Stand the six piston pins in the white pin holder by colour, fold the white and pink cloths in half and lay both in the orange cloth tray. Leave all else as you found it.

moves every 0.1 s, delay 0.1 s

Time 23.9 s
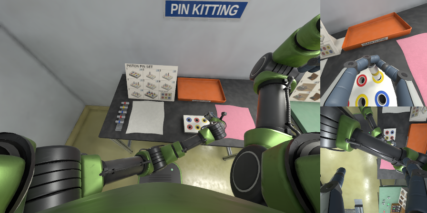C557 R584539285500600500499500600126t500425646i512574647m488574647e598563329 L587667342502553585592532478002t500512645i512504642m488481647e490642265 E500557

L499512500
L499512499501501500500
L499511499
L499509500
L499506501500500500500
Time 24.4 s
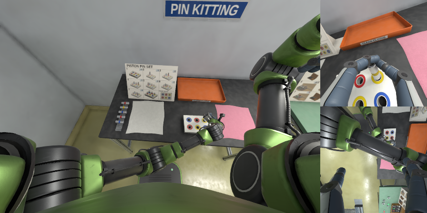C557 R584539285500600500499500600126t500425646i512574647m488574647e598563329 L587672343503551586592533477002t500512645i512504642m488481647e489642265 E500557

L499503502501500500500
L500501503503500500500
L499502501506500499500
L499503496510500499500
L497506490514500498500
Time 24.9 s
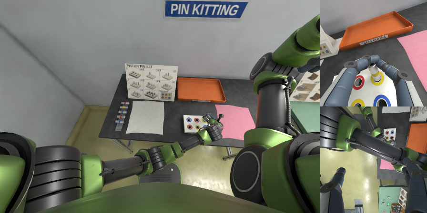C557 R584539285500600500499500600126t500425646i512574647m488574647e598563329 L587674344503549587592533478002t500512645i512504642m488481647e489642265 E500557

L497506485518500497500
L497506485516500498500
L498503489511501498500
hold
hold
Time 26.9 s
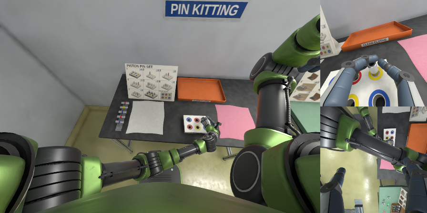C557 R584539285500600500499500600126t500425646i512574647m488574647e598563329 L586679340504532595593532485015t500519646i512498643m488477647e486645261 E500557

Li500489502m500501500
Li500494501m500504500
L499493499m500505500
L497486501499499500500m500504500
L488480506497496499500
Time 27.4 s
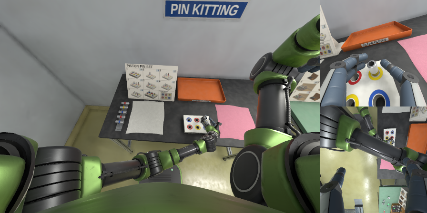C557 R584539285500600500499500600126t500425646i512574647m488574647e598563329 L586679340504532595593532485031t500524645i512478646m488475647e486645261 E500557

L475477514494491498500
L457482522490485496500
L441488527487480494500
L429495528484476493500
L423497525482474492500
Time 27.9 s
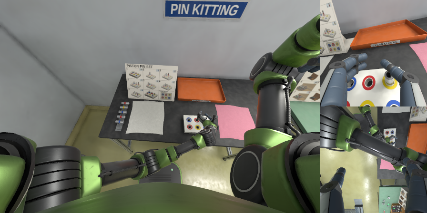C557 R584539285500600500499500600126t500425646i512574647m488574647e598563329 L574672346493541591596528495030t500524645i512477646m488477647e482647262 E500557

L420497520481473492500
L419497514481473491500
L418496506480473491500
L417494500480473490500
L417493493479474490500
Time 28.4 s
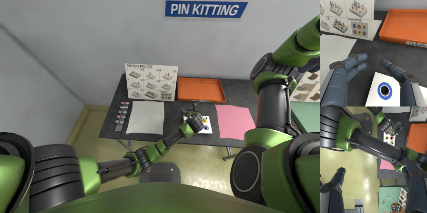C557 R584539285500600500499500600126t500425646i512574647m488574647e598563329 L546672354471562573596519521030t500524645i512477646m488477647e471650264 E500557

L417493488479474489500
L417494486479474489500
L416495487479475490500
L416499490479477490500
L416503495480478489500
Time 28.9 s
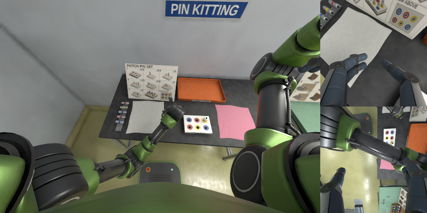C557 R584539285500600500499500600126t500425646i512574647m488574647e598563329 L509670350463586535584516551030t500524645i512477646m488477647e460653263 E500557

L415508500481480489500
L415511505483481488500
L416514508485483488500
L417516509487483487500
L416517507489484485500
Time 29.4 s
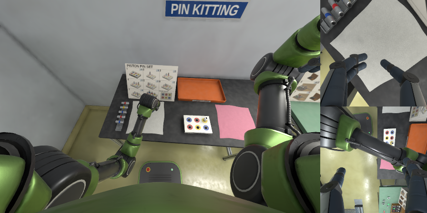C557 R584539285500600500499500600126t500425646i512574647m488574647e599563329 L476674349473596502571518568030t500524645i512477646m488477647e450655263 E500557

L415516504491484484500
L414514498493484482500
L414512493495483481500
L415510487497482480500
L417507482499482480500
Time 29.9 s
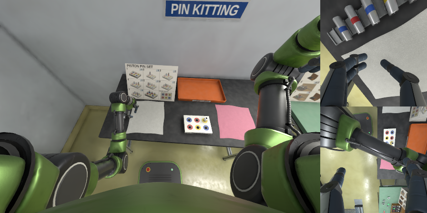C557 R584539285500600500499500600126t500425646i512574647m488574647e599563329 L443680350498599486558513581030t500524645i512477646m488477647e442655263 E500557

L425505479502484482500
L435502479503486485500
L452501482503489489500
L467500487502492492500
L482500492
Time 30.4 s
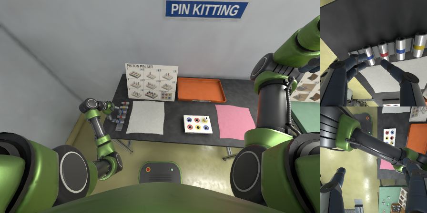C557 R584538285500600500499500600126t500425646i512574647m488574647e599563329 L415683343525596490540500591030t500524645i512477646m488477647e435655261 E500557

L491499496
hold
hold
hold
L500510498
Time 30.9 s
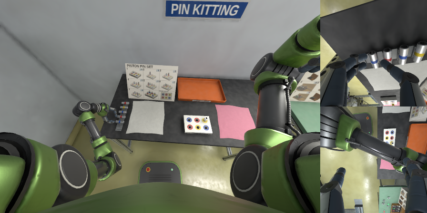C557 R584538285500600500499500600126t500425646i512574647m488574647e599563329 L410683341529595491537497593030t500524645i512477646m488477647e433655260 E500557

L500520497500499500500
L501526497
L500524498
L500519499
L500513499
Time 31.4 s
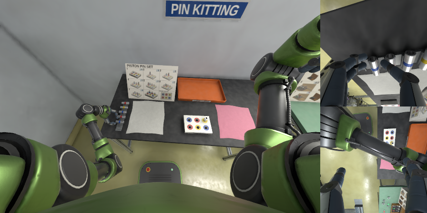C557 R584538285500600500499500600126t500425646i512574647m488574647e599563329 L411690341529595491536497593030t500524645i512477646m488477647e435655259 E500557

L500508499
Lt500498501i500504500m500504500
Lt500497501i500505500m500505500
Lt500497501m500505500
Lt500496500i500505500m500505500
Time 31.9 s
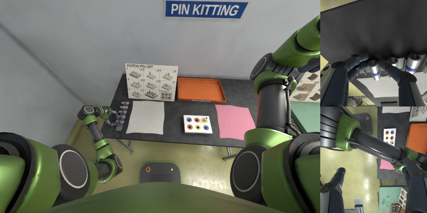C557 R584539285500600500499500600126t500425646i512574647m488574647e599563329 L411693341529595492536497593021t500519645i512481646m488480647e435655258 E500557

Lt500496500i500505500m500502500
Lt500496500i500505500m500500499
Lt500501500i500505500
Li500505500
Li500505500m500500501
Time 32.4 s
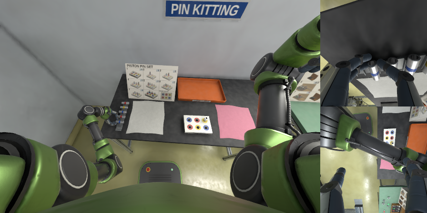C557 R584538285500600500499500600126t500425646i512574647m488574647e599563329 L411693341529595492536497593015t500516645i512487647m488481646e435655258 E500557

Li500505500m500499500
Li500505500
Li500501500m500501500
Lt500492497i500505497m500507498
Lt500485494i500510495m500513496
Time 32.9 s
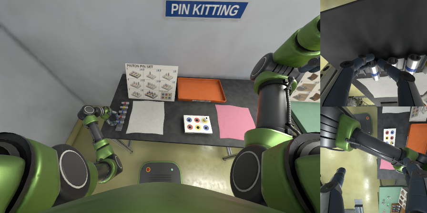C557 R584538285500600500499500600126t500425646i512574647m488574647e599563329 L411693341529595492536497593013t500517645i512493647m488481646e435655258 E500557

L500499499501500501500
L501495499501500506500m500513496
L503491499501500513500m500515495
L506487499501500521500i500502499m500516495
L509484499502500527500i500503499m500516494
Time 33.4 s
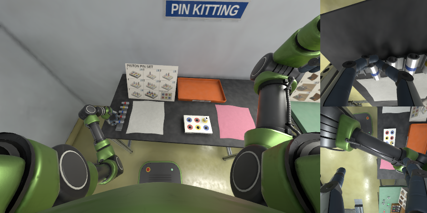C557 R584538285500600500499500600126t500425646i512574647m488574647e599563329 L411692341523597492536499593004t500512643i512502642m488481647e436656257 E500557

L511483498502500532500t500489496m500517494
L513482498502500535500
L514483498502500537500t500488495i500504498m500518493
L515482498503500537500t500486493i500505497m500520492
L516480498503500536500t500485493
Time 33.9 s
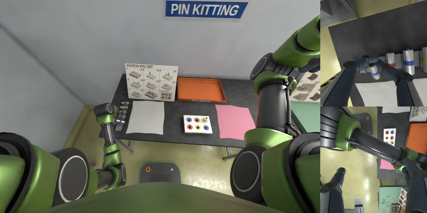C557 R584539285500600500499500600126t500425646i512574647m488574647e599563329 L415686341475597494533514593003t500512644i512503642m488481647e442657249 E500557

L516476498503501535500i500505497m500521492
L515474498502501532500
L513473499502500528500
L509480499502500519500
hold
